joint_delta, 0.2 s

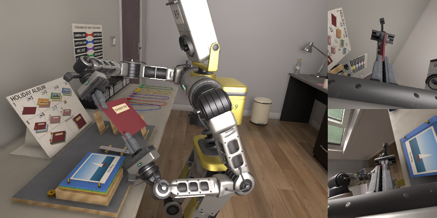R joints 94 6 -81 64 -40 76 -7, 420 140 279, -46 69 -56, 68 -13 -72, 4. L joints -27 3 15 121 -38 60 -42, 331 189 186, 56 -54 63, -69 13 72, 3. Torso joints 430. Base. Camera 262 888 545, -7 -94 -34, -100 6 4

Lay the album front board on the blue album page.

R500500500500500500500531 L500500500500500500500497 B500500500
